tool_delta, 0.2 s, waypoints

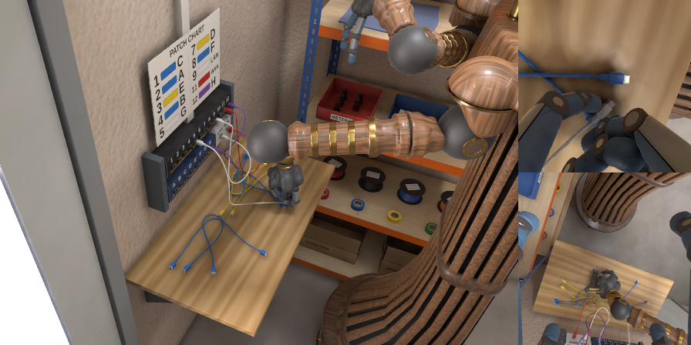R 384 662 1341, 13 97 -21, -71 -5 -70, 195, tips 0 -110 179, 109 0 179, 0 109 179, -109 0 179. L 165 1227 1245, 12 99 8, 81 -15 56, 0, tips 0 -21 146, 20 0 179, 0 24 105, -20 0 179. Base. Camera 1254, 3 66 75, 100 -5 0

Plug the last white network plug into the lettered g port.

Rt500500500i500500500m500500500r500500500 L501498502493499506500t500495494i499500500m500501507r499500500 B500500500
